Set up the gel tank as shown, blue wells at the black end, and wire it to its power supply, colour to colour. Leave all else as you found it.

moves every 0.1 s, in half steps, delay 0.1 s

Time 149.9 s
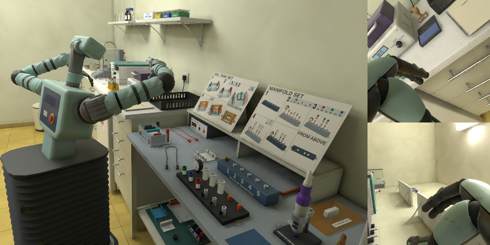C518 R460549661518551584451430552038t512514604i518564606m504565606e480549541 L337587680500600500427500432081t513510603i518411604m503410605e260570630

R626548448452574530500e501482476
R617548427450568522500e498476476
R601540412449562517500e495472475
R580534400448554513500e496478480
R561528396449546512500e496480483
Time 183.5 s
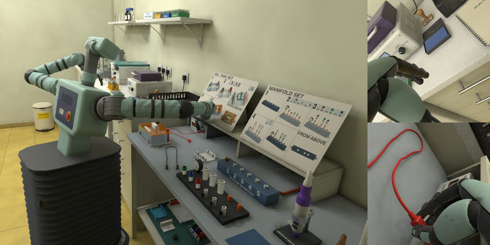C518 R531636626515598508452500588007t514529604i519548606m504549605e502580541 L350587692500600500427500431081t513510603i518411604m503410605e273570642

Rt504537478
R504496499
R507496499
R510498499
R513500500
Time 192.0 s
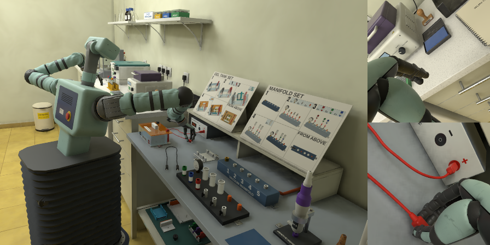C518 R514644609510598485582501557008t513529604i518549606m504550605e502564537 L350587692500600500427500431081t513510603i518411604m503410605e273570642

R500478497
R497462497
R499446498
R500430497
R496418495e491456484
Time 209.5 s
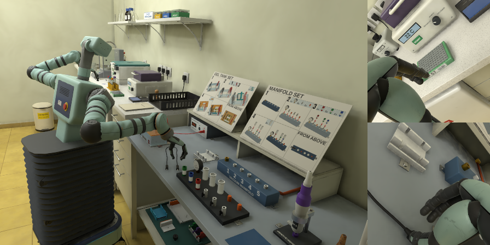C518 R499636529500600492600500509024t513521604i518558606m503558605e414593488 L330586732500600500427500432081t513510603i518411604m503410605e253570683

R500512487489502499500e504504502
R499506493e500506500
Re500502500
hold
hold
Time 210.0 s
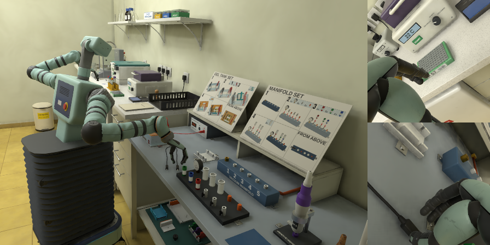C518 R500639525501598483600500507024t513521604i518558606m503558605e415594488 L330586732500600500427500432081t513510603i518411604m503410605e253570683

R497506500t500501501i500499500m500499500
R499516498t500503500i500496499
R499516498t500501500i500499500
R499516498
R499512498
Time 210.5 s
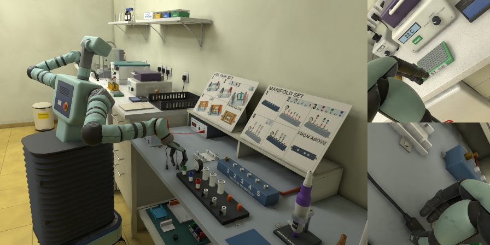C518 R499643525501598483600500507021t513522604i518556605m503557605e415596489 L330586732500600500427500432081t513510603i518411604m503410605e253570683

R499508498
hold
R499500498
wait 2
Rt500504500i500494500m500495500
hold
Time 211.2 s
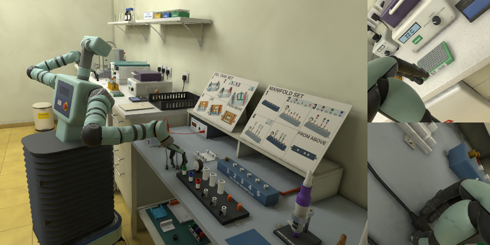C518 R499645525501598483600500507021t513522604i517556606m503556605e414597489 L330586732500600500427500432081t513510603i518411604m503410605e253570683

Ri500494500m500495500
R499500498t500503500i500493499m500495500
Rt500503500i500493499m500495500
Rt500503500i500494500m500495500
Rt500501500i500499500m500499500
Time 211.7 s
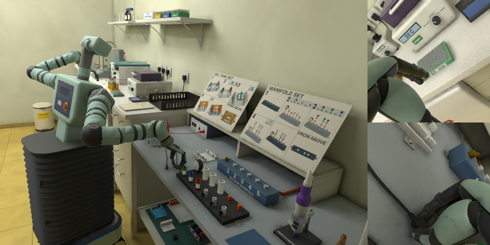C518 R500645525501599483600500507010t513526605i517548606m503549606e414597489 L330586732500600500427500432081t513510603i518411604m503410605e253570683

Rt500507498i500496498m500499499
Rt501513496i500492496m500497498
Rt502517494i499490495m500495497
R499494498t502515495
R499484498t502516495i499489496m501494498
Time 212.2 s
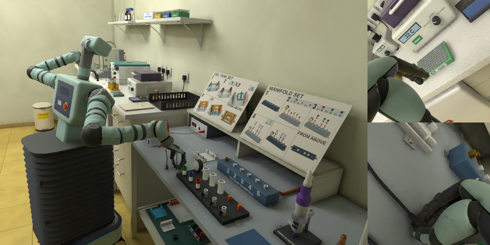C518 R499645525501599483600500507008t513527604i517548605m503548605e414597489 L330586732500600500427500432081t513510603i518411604m503410605e253570683

R498474504500498500500
R500468513500494500500
R502466524500488500500
R504470536500480500500
R506476550500472500500
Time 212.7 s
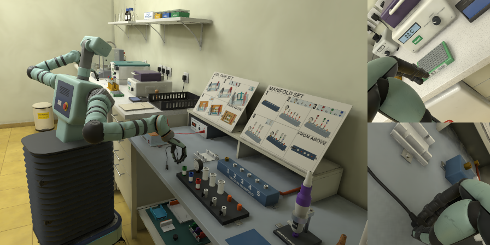C518 R500637530503598483599500517008t513527604i517548605m504548605e417592488 L330586732500600500427500432081t513510603i518411604m503410605e253570683

R507484560502468499500
R509490566502464499500
R509492569500462500500
R507492567500464500500
R507492567500464500500
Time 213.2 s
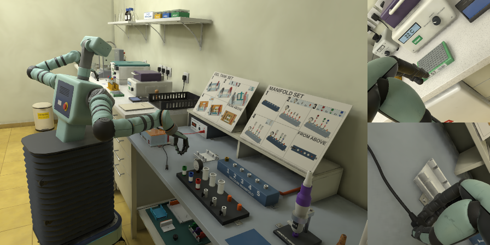C518 R503635548508598484588501548008t513527604i517548605m504548605e428590491 L330586732500600500427500432081t513510603i518411604m503410605e253570683

R509490569503462500500
R509490566503462500500
R509490566500464500500
R507490567500464500500
R507492567503464500500
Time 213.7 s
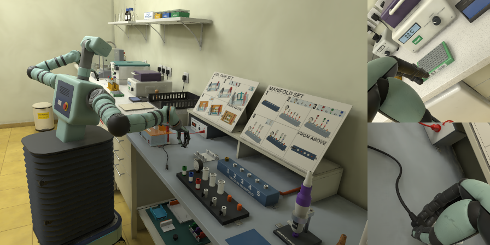C518 R506633566513598487568501573008t513527604i517548605m504548605e438587496 L330586732500600500427500432081t513510603i518411604m503410605e253570683

R507492567503464500500
R509490566502462499500
R509490566500462500500
R507492567501464502500
R509492569503464500500
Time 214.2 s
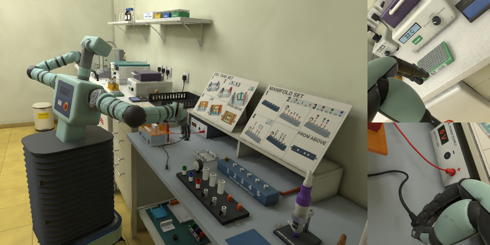C518 R509632585516598492538501592008t513527604i517548605m504548605e452580505 L330586732500600500427500432081t513510603i518411604m503410605e253570683

R509490566502464499500
R509490560502466499500t500516494e542496546
R510490558503468500500
R508490564501464502500
R509492569500462500500
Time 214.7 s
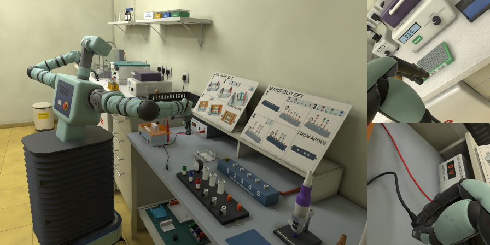C518 R512630603517599498506501600008t513527604i517548605m504548606e465577518 L330586732500600500427500432081t513510603i518411604m503410605e253570683

R510490570502464499500
R509492569502464499500
R507500567502464499500
R509508566502466499500
R512518561502468499500
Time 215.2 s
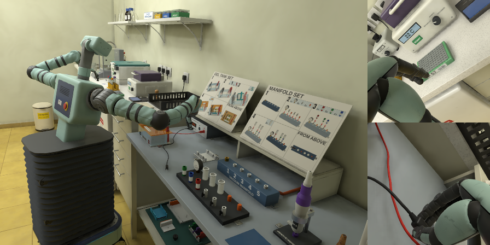C518 R515630623516599505470500595008t513527604i517548605m504548606e475593538 L330586732500600500427500432081t513510603i518411604m503410605e253570683

R517524554502474499500
R521524543500482497500
R520518530499490498500
R518506519500496500500
R513500510
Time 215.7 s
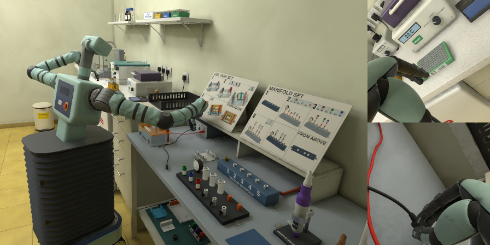C518 R520636636514599507452500588008t513527604i517548605m504548606e479600558 L330586732500600500427500432081t513510603i518411604m503410605e253570683

hold
hold
hold
hold
R500496497
R502496496
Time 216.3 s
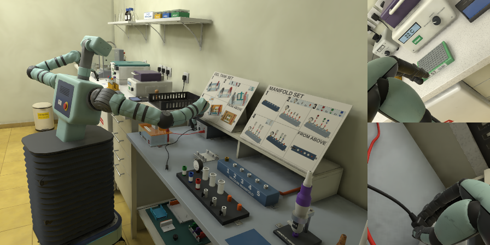C518 R521637636515599508452500588008t513527604i517548605m504548606e480600561 L330586732500600500427500432081t513510603i518411604m503410605e253570683

hold
Rt502515495i500490496m500494497
hold
hold
R498496501500496497500
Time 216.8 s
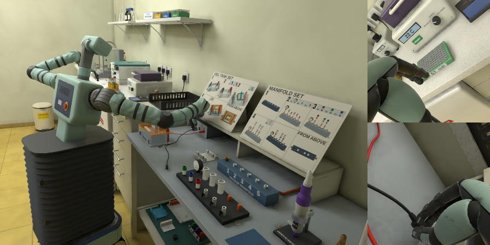C518 R522636636515599508453500588008t513527604i518548605m504548605e480600561 L330586732500600500427500432081t513510603i518411604m503410605e253570683

R498496504500494497500
hold
hold
hold
hold
hold
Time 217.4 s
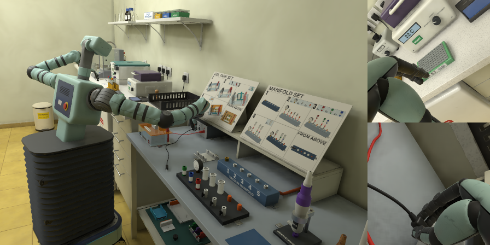C518 R522636637516598508450501587008t513527604i518548605m504548605e480600562 L330586732500600500427500432081t513510603i518411604m503410605e253570683

R497496500
hold
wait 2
R502498499
R506498500
R508498503
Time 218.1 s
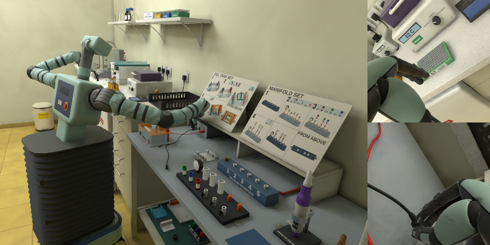C518 R522636637516598508450501587008t513527604i518548605m504548605e480600563 L330586732500600500427500432081t513510603i518411604m503410605e253570683

R508498503
R508498503500502497500
R507496502
hold
hold
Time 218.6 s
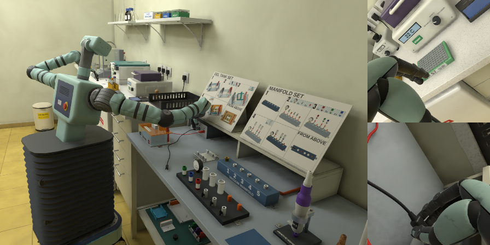C518 R524636638517598508451501587008t514527604i518548605m504548605e480600565 L329586732500600500427500432081t513510603i518411604m503410605e253570683

hold
Rt502525489i499484493m500491495
Rt504536480i498476487m500487492
Rt504537479
Rt504538478i494478488m501486493
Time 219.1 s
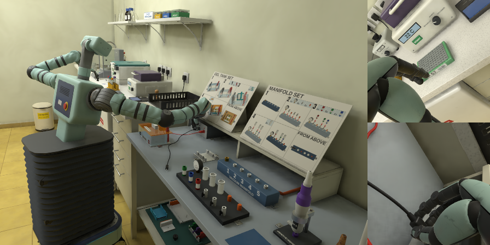C518 R524636638517598508451501587007t514528604i519547605m502547605e480600565 L330586732500600500427500432081t513510603i518411604m503410605e253570683

R503496500i496476487m502487493
R507498499i498475486
R510498499
R511498501
R513500500t504536479m500485492
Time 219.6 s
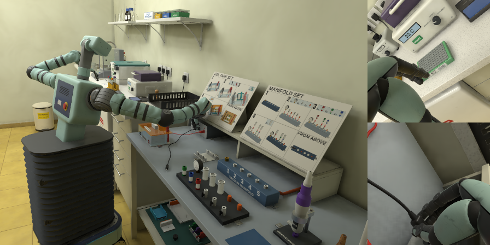C518 R525636638517598508451501587006t514529604i518548605m504548605e480599566 L329586732500600500427500432081t513510603i518411604m503410605e253570683

R516500500
R517500501
R516502500
hold
hold
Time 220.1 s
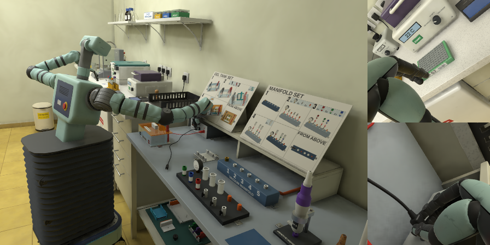C518 R527636639516598508451501587006t515529604i518548606m504548605e480599569 L329587732500600500427500432081t513510603i518411604m503410605e253570683

hold
R502500496
R495498494
R496498495500500500500
hold
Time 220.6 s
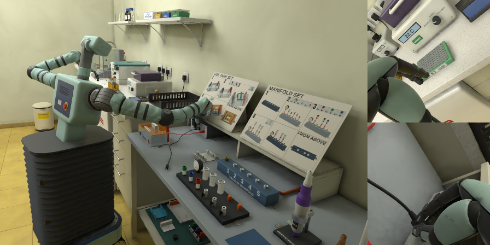C518 R526636639517598508451501587006t514529604i518548606m504548605e480599567 L330587732500600500427500432081t513510603i518411604m503410605e253570683

hold
Rt502520492i499486494m500492497
Rt501500500i500499500m500499500
Rt500499500i500501500m500501500
R499498496t500499500i500501500m500501500
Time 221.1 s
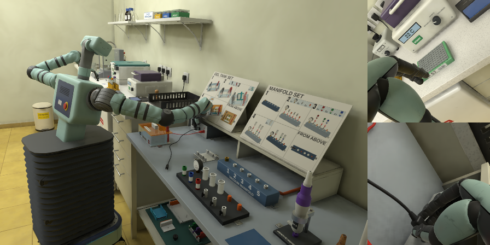C518 R526636639517598508451501587009t514527604i517549606m503549606e480599567 L330586732500600500427500432081t513510603i518411604m503410605e253570683

Rt500499499i500502499m500502499
Rt500498499i500502499m500502499
Rt500493500i500508499m500508499
Rt499494501i500509500
Rt499496501i500505500m500505500
